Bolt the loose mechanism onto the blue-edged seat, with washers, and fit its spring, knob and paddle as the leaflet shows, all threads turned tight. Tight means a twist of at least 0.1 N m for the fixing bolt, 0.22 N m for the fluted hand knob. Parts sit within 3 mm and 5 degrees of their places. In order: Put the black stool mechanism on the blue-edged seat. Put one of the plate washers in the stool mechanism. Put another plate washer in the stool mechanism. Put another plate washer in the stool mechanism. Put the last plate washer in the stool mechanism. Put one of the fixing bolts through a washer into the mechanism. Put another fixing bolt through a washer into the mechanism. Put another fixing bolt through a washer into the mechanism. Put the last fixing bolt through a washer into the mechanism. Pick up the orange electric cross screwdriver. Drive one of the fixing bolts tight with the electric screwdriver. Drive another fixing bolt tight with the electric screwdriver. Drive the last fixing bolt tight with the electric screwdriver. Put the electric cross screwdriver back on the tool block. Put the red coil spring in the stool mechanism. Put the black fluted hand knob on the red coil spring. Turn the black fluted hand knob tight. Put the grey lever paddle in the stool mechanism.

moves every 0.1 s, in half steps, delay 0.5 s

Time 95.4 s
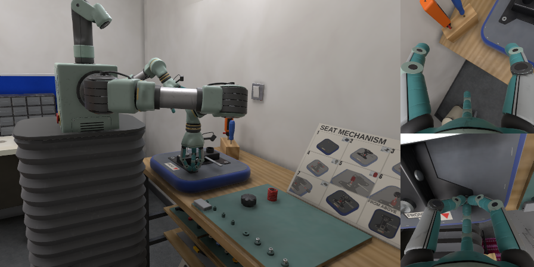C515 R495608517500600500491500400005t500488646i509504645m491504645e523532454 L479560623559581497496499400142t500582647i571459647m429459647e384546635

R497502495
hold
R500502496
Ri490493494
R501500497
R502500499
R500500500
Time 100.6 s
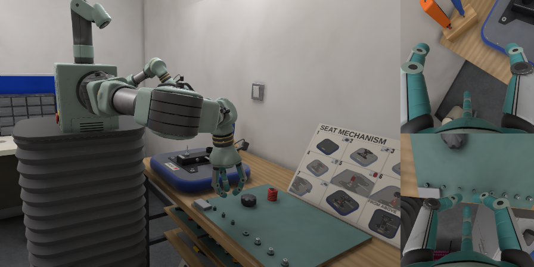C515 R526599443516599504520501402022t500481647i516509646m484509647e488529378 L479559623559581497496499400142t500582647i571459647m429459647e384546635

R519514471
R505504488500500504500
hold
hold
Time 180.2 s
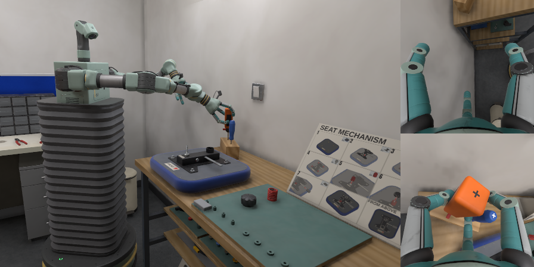C515 R541575629582557508510499400044t500464647i524516644m480514644e436529583 L478560703548581466443499418142t500582647i571459647m429459647e403546765

R466400432521506510500i486477490
R456400406521506510500
R447414383515506508500i487476490m507485495
R445426369510504506500
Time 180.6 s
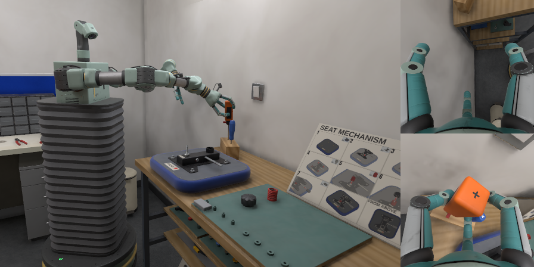C515 R541565629582556508510500400044t500463647i523516644m479513644e436523583 L478560704548581466443499418142t500582647i571459647m429459647e403546765

R444446363502500504500
R445460356496498502500m506484495
R446470353492496502500
R446478350489496501500
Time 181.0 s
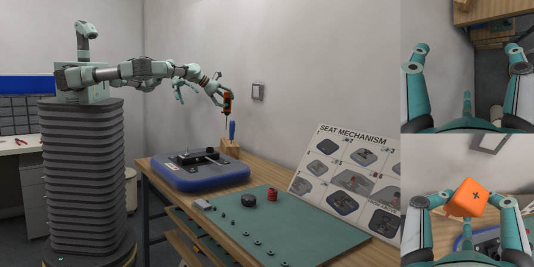C515 R537551620580559511507510401044t500463647i523515644m478513644e434514572 L477560704548581466443499418142t500582647i571459647m429459647e403546765

R446484350489496501500
R445492351489498501500i488477490m506483494
R443500352491498500500
R439510354491498500500
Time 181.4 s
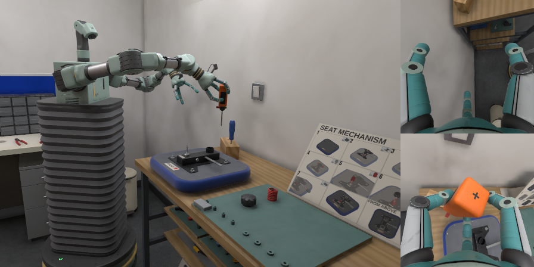C515 R529543599579561512506511401044t500463647i523515645m478512645e427507552 L477560703548581466443499418142t500582647i571459647m429459647e403546765

R438522356e423520406
R439530358493498499500
R438538361
R437544362
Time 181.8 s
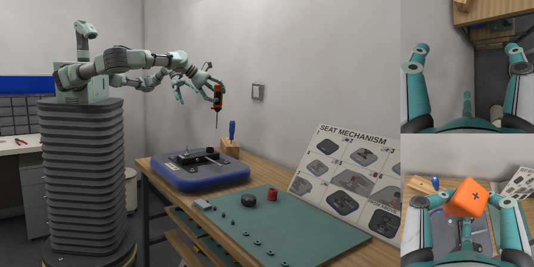C515 R522541577578561509508505400044t500463647i523515645m478512645e418505533 L477560703548581466443499418142t500582647i571459647m429459647e403546765

R437548364497498499500
R438552365
R438556370496498497500
R441558375498498496500
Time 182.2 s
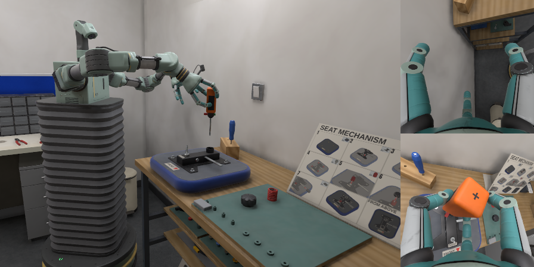C515 R513545555579561508509501400044t500462647i523515645m477512645e406508518 L477559703548581466443499418142t500582647i571459647m429459647e403546765

R447558392497498495500
R458552414497496495500
R471538445
Rt500530488i489477491m506484495
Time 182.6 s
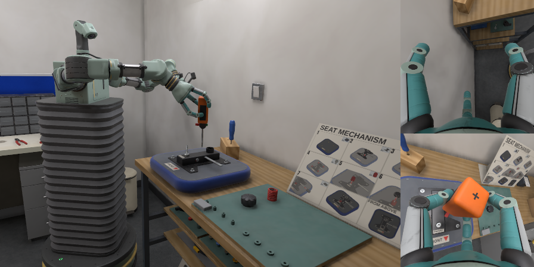C515 R504553534579561508510500400044t500462647i523515645m477512645e392514506 L477559703548581466443499418142t500582647i571459647m429459647e403546765

hold
hold
hold
hold
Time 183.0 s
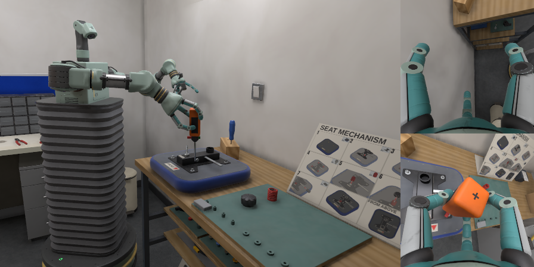C515 R497562517580559508511498401044t500462647i523515645m477512645e381521499 L477559703548581466443499418142t500582647i571459647m429459647e403546765

hold
hold
R497494504
R496494506
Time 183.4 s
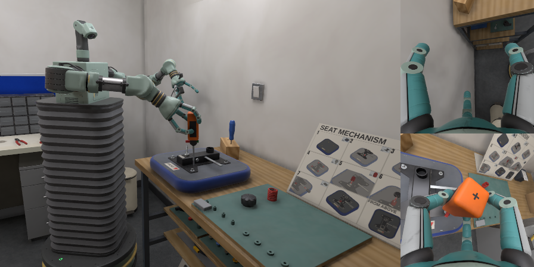C515 R496564515580559508512497401044t500462647i523515645m477512645e379523498 L478560703548581466443499418142t500582647i571459647m429459647e403546765

hold
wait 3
R500500500495500503500
R501506497490500507500
R501510497490500507500
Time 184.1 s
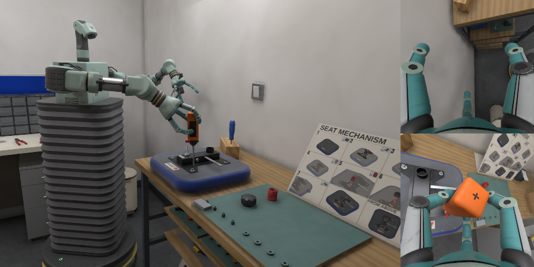C515 R496564515580559508512498401044t500462647i523515645m477512645e379523498 L477559703548581466443499418142t500582647i571459647m429459647e403546765

R499510498
R498508501
hold
hold
hold
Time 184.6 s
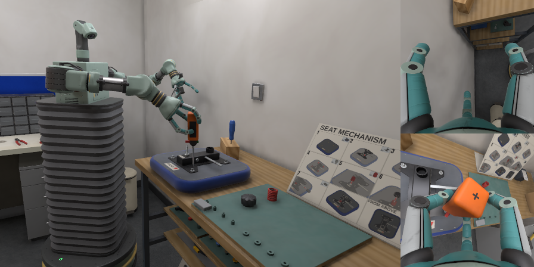C515 R496564515580560507512496401044t500462647i523515645m477512645e379522498 L477559703548581466443499418142t500582647i571459647m429459647e403546765

hold
hold
R496496502
R496498502
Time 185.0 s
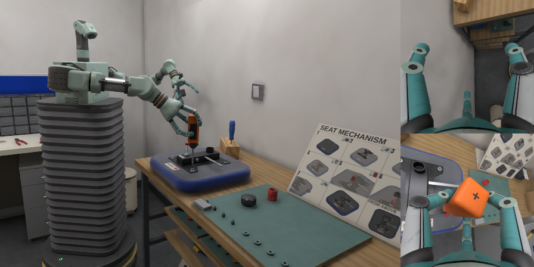C515 R496566515578562505512493401044t500462647i523515645m477512645e380522499 L477560703548581466443499418142t500582647i571459647m429459647e403546765

R496502502
R496504502e506496504
R496506502
R496508502
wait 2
R497508499
R497508499
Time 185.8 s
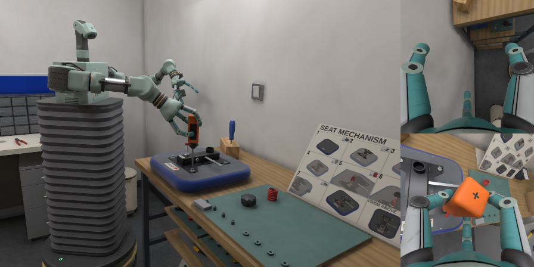C515 R496567515579562505512493401044t500462647i523515645m478512645e380522499 L477559703548581466443499418142t500582647i571459647m429459647e403546765

hold
R497508499499500503500
hold
hold
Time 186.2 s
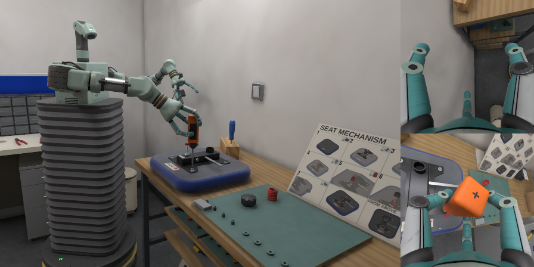C515 R496567515579561505512493401044t500462647i524514645m478512645e381522499 L477559703548581466443499418142t500582647i571459647m429459647e404546765

R496510500
hold
hold
hold
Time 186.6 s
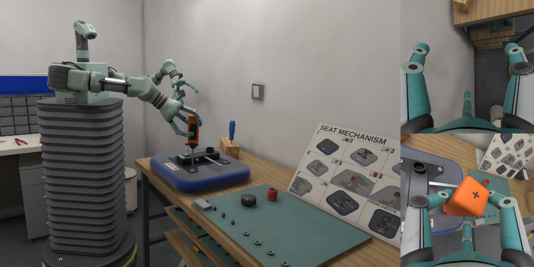C515 R496567515579561506512493401044t500462647i524514645m478512645e381522499 L477559703548581466443499418142t500582647i571459647m429459647e404546764

hold
R497510499
hold
hold
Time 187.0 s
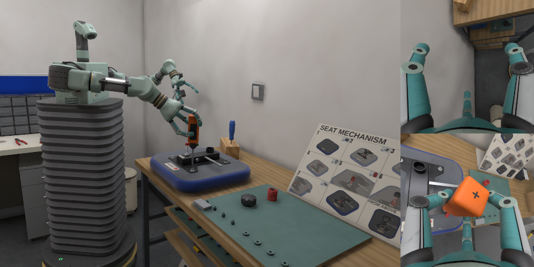C515 R496567515579562506512493401044t500462647i524514645m478512645e381522499 L477559703548581466443499418142t500582647i571459647m429459647e404546765

hold
R496510497
Ri487479491m504484495
hold
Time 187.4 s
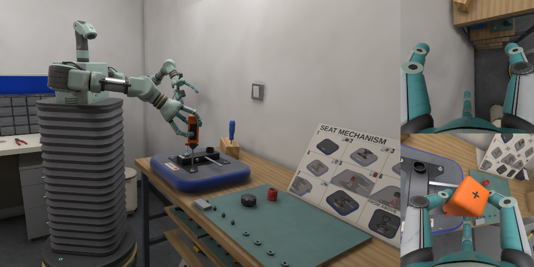C515 R496567515579562506512493401044t500462647i524514645m479512645e381522499 L477559703548581466443499418142t500582647i571459647m429459647e404546764

hold
hold
R497512499
hold
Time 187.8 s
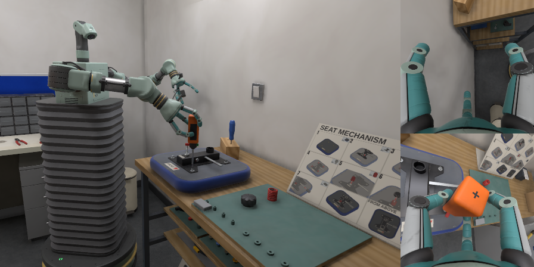C515 R496567515579562506512493401044t500462647i524514645m479512645e381522499 L477559703548581466443499418142t500582647i571459647m429459647e404546765

hold
hold
hold
R495512498
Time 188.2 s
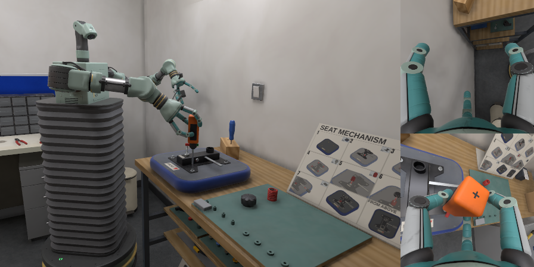C515 R496567515579562506512493401044t500462647i524514645m478512645e381522499 L477559703548581466443499418142t500582647i571459647m429459647e404546765

hold
hold
hold
hold
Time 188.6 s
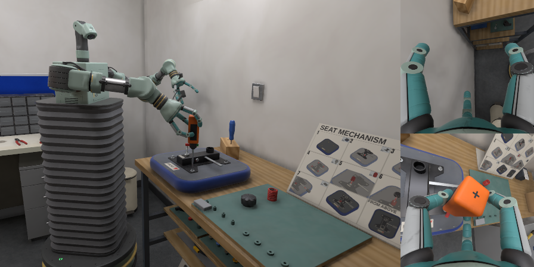C515 R497567515579562506512493401044t500462647i524514645m479512645e381522499 L477559703548581466443499418142t500582647i571459647m429459647e404546765

hold
hold
hold
hold
